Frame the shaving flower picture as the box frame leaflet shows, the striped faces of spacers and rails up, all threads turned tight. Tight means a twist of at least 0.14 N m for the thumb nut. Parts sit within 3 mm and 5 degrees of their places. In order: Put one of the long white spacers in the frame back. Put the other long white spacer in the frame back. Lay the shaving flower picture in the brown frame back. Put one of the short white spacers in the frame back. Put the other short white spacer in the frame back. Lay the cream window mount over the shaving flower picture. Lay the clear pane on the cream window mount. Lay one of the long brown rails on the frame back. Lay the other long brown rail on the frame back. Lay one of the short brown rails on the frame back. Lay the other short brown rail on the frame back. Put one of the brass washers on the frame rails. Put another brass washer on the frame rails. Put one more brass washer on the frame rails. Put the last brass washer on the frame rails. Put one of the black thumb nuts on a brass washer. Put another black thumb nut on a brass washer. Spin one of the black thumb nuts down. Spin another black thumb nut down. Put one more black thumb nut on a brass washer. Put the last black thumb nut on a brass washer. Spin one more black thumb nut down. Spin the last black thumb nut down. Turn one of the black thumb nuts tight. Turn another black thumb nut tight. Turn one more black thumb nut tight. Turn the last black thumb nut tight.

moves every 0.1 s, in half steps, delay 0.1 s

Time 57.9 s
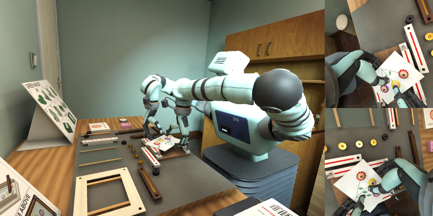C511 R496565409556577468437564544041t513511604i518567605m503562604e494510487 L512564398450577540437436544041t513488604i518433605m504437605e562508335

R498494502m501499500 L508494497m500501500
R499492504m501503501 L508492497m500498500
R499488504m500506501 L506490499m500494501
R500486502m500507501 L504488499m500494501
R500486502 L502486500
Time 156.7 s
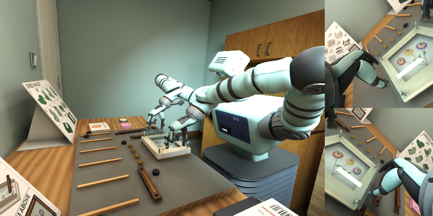C511 R495563425503600491409499458037t509506604i511573605m505537561e500508512 L514563383495600508590501543037t510494605i511427605m505463561e577496330

R504502497 L501500504
R504504497 L501502504
R504502497
L501498504
hold
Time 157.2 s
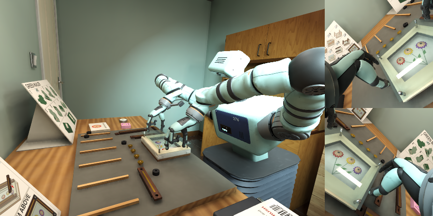C511 R494564425503600491409499458037t509506604i511573605m505537561e500509512 L514564384495600508590501543037t510494605i511427605m505463561e576497330

hold
R504504497 L501504504
R504510497 L501510504
R504512497 L500512502
R504512497498498500500 L500512502
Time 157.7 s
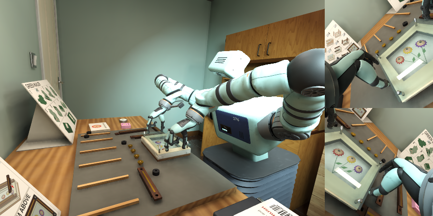C511 R494566425503600491409499458037t509506604i511573605m505537561e500510512 L514566384495600508590501543037t510495605i511427605m505463561e575498330

R504508497 L501510504
R504506497 L501506504
R502502500t504497500i502502500e500498498 L502502500t503502500i502498501m500500501
R501500504t504496500i502504500m500500501 L505498495t503504500i502496501
R497498509t503495500i501505500 L506496491t503505500i502495500m500500501
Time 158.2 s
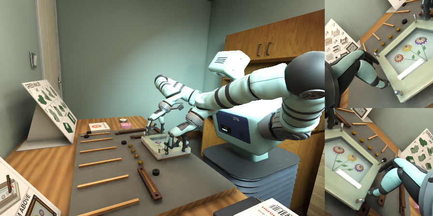C511 R494568426503599490410499457038t510505604i512574605m505537561e500510512 L514568383495600508590501543038t511495605i511426605m505463561e575499330

R496496511t502495500 L506496489m500500501
R498490511 L506490491t500502500
R499484508t500499500 L507484493
R501486504 L506486497
hold
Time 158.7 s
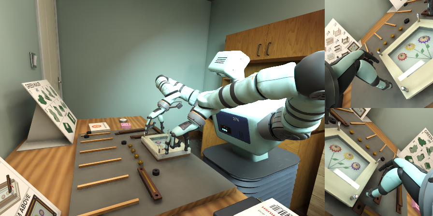C511 R493566428503599490410499457045t513500604i512578605m505537562e501510515 L515566381495600508590501543045t513500605i513421605m505464562e578499328

hold
hold
R502486502 L502482500e505492503
R504478501 L502466500e511484504
R504484501 L502460502
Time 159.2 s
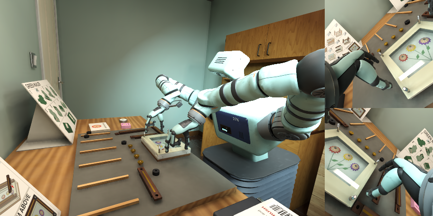C511 R493565428503599490410499457045t513500604i512578605m505537562e501510516 L515564381495600508590501543045t512500605i513421605m505464562e579497328

L502462502
L502476500
hold
R502496500 L502496500
hold
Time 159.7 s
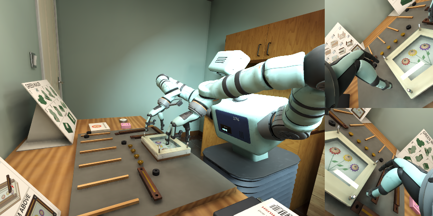C511 R493564428503599491410499457045t513500604i512578605m505537562e502509516 L515558381495600508591501543045t512500605i513421605m505464562e582494328

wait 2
Li500499500
Lt500503500i501497500m499499510
Lt500506500i503493500m499492527
Lt500509499i504491499m498468540
Lt500508498i504493499m499450532
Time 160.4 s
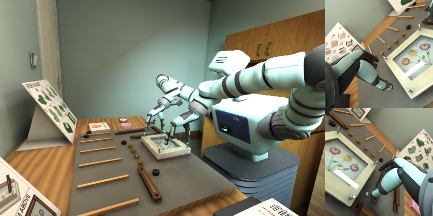C511 R493564428503599490410499457045t513500604i512578605m505537562e502509516 L515558381495600508590501543053t512504605i515416605m504461580e582494328

Lm499454517
Lm500476503
Lt500501500m500489500
hold
Lm500497500
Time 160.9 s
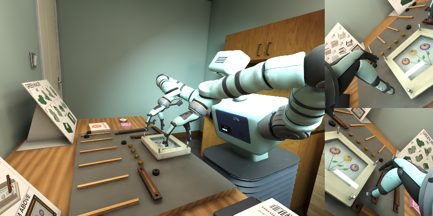C511 R493564428503599490410499457045t513500604i512578605m505537562e502509516 L515558381495600508590501543081t512511603i518411604m504411606e582494328

Rt500499500i501502500m500500504
Rt500495500i503506500m499503519
Rt500492500i504509500m498522537
Rt500491499i504509499m498542537
Ri503505499m499550524
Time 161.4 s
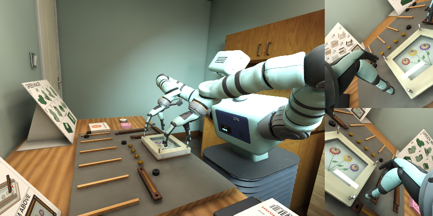C511 R493564428503599490410499457066t512492604i516588605m504553597e502509516 L515558381495600508590501543081t512510603i518411604m504410606e582494328

Rm500531508
Rm500518501
Rm500507499
hold
hold
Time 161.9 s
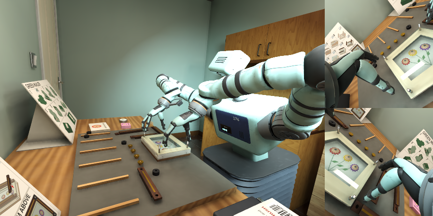C511 R493564428503599490410499457081t512490603i518586605m503589605e502509516 L515558381495600508590501543081t512510603i518411604m504410606e582494328

hold
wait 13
R497498505500508500500t500507501i500499500m500496500 L505490485498500498500
R493498507502516500500t500512501i500493500m500491500 L509482468495500497500
R490498510502520500500t500515501i500490500m500487500 L511474449493500495500
R488500512502524502500t500513500m500487500 L513470435491500495500
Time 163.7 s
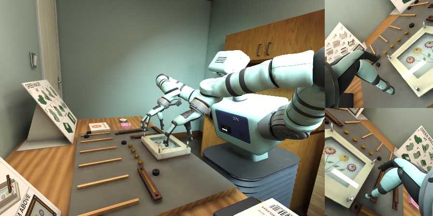C511 R491564430503600491406500466068t513500605i517579606m503582605e502508515 L517555374497600505590500543081t512510603i518411604m504410606e587494326

R482500515502530502500t500512500i500492499m500487500 L512472441491500495500
R479500518502536502500t500513500i500490500m500488501 L511478457493500495500
R478502522502540502500t500508500i500489500m500488500 L506488477
R476502523504542499500t500505500i500489500m500495500 L503494493
R474502523504544499500t500503500i500495500m500495500
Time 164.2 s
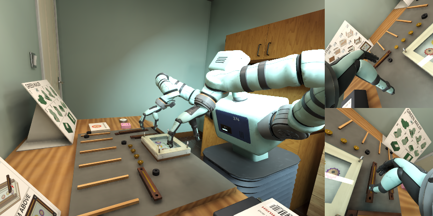C511 R485565435500600493400500501037t513515605i517565606m503564605e501507511 L518551364500600501591500542081t512510603i518411604m504410606e594494322

R476502523504544501500t500499500i500499500m500499500
R476502523504542499500t500505499i500497499m500497499
R476502523504542499500t500501500i500498500m500498500
R474502523504544499500t500503500i500497500
R474502523502544500500t501509499i500494499m500497500
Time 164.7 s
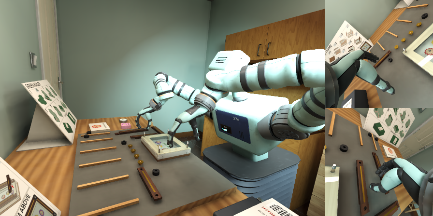C511 R478566441498600496407500538031t513518604i517561605m503561605e500506507 L518551364500600501591500542081t512510603i518411604m504410606e594494322

R474502523502544500500t500501500i501500500m500499500
R476500523504542499500t500499500i500502500
R478500522504540499500
R477502520502540500500
R479502518502534500500
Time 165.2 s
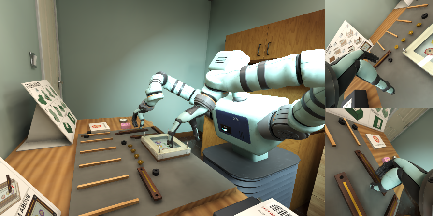C511 R470568447499600499433500574029t513519604i517561605m503560605e498506502 L518551364500600501591500542081t512510603i518411604m504410606e594494322

R482500515502528498500t500499500
R486500515500524498500
R490498512500520500500
R495498507
hold
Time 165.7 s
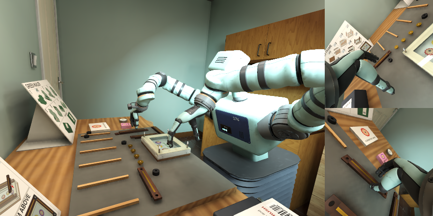C511 R466568451500600500450500586030t512518604i517561605m503560605e497506500 L518551364500600501591500542081t512510603i518411604m504410606e594494322

hold
hold
R502506502
R502518502
R502522502
R502520500t500502500i500498500m500498500
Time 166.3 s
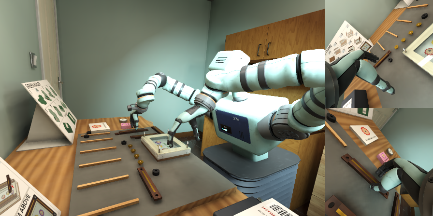C511 R466571451500600500449500586030t512518604i517561605m503560605e497508500 L518551364500600501591500542081t512510603i518411604m504410606e594494322

R502510500t500504500i500496500m500495500
R502500502t500504500i500496500
Rt500504500i500496500m500495500
Rt500504500i500496500m500495500
Ri500496500m500495500
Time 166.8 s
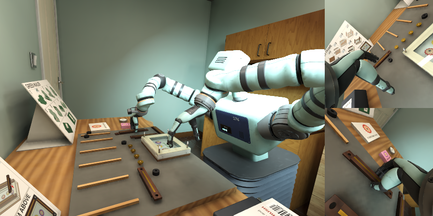C511 R466574451500600500449500586022t513522604i517557605m503555605e496509500 L518551364500600501591500542081t512510603i518411604m504410606e594494322

Rt500501500i500496500m500499500
Rt500498500i500495500m500501500
Rt500502499i500499499m500498499
Rt501510498i500496499m500496499
Rt502517495i500493497m500494498
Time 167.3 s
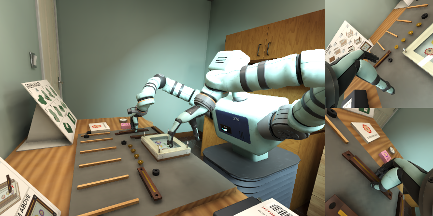C511 R466574451500600500449500586019t513522604i517552605m503554605e496509500 L518551364500600501591500542081t512510603i518411604m504410606e594494322

Rt502517495i500491497m500494498
Rt501516495
R502494500i499490497m501493498
R502482500
R502466500
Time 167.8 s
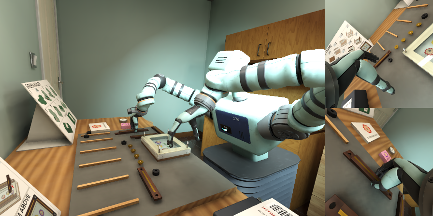C511 R466573451500600500449500586015t513525604i517552605m503552606e496509500 L518551364500600501591500542081t512510603i518411604m504410606e594494322

R507448493500492500500
R513436479500482500500
R523438457500464500500
R532446438500446500500
R537454431500438502500
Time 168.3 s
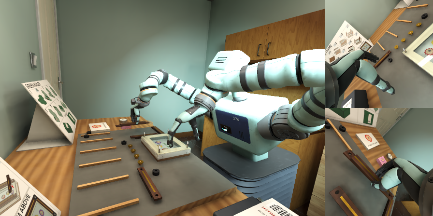C511 R469559443500600500432500574015t513525604i517552605m504552606e500500497 L518551364500600500591500542081t512510603i518411604m504410606e594494322

R536462429500438502500
R536476429500438500500
R537488431500438498500
R535494431500438498500
R535496431498438500500
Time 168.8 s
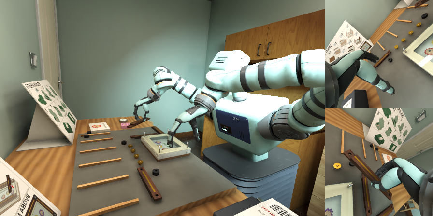C511 R479553424500600501403499522015t513525604i517552605m504552606e501498492 L518551364500600501591500542081t512510603i518411604m504410606e594494322

R537496431498438500500
R537498431498438500500
R533500435498440500500
R528504442498448498500
R518516462498466498500
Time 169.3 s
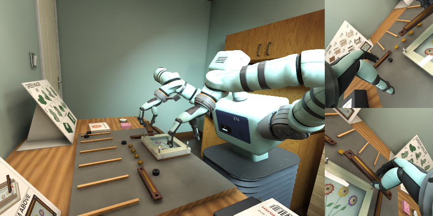C511 R488553404499600501406499465015t513525604i517552605m504552606e498501486 L519551364500600501591500542081t512510603i518411604m504410606e594494322

R509526484498484498500e484532493
R506518497
R502504502500498500500
hold
R502496502
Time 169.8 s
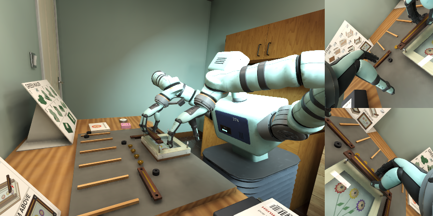C511 R490557400499600500411499454015t513525604i517552605m504552606e497505485 L518551364500600501591500542081t512510603i518411604m504410606e594495322

R500498502
R500506502
R501510504500498502500i500491497m500493497
R503506504
hold
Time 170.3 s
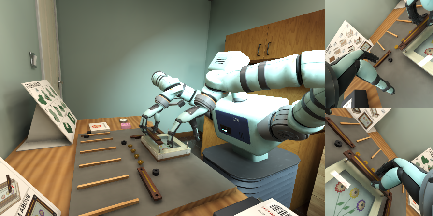C511 R490559401498600500412499453015t513525604i517552605m504552606e496506485 L518551364500600501591500542081t512510603i518411604m504410606e594495322

R500498502
R500498502
hold
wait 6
R503498504t500515495i500491497m500493496
R500500502
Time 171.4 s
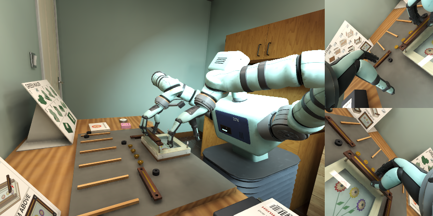C511 R490559401498600500412499453015t513525604i517552605m504552606e496506485 L518551364500600501591500542081t512510603i518411604m504410606e594495322

R500502502
hold
R503500504
R502500502
R504502501
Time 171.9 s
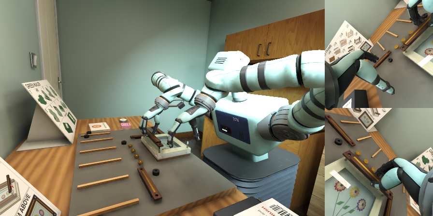C511 R490560401498600500412499453015t513525604i518552605m504552605e496506485 L518551364500600501591500542081t512510603i518411604m504410606e594495322

R504502501
R502502500
R500502500
R500500502
R502502502
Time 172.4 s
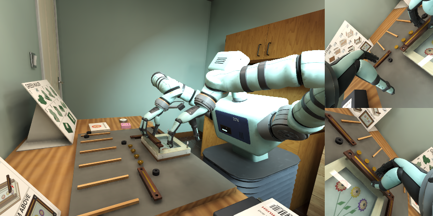C511 R490561401498600501412499453015t513525604i518552605m503552605e496507485 L518551364500600501591500542081t512510603i518411604m504410606e594495322

R502502502
hold
hold
R502490502
R502484502
